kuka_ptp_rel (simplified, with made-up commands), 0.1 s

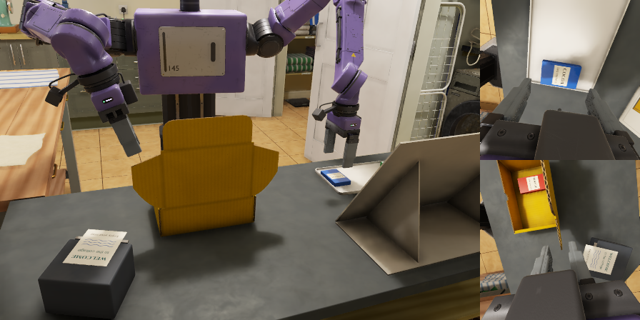R joints 108 28 69 59 -24 -98 -42, 635 -165 224, -2 31 -95, 99 12 2, 30. L joints 150 35 -4 114 -34 -45 124, 435 370 80, 0 0 -100, 99 11 0, 91. Torso joints 790. Base. Camera 1360 -107 521, -89 19 -42, 20 98 3

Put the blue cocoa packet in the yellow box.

L: PTP_REL {A1 0.09, A2 0.21, A3 -0.06, A4 0.00, A5 0.03, A6 -0.06, A7 -0.11}
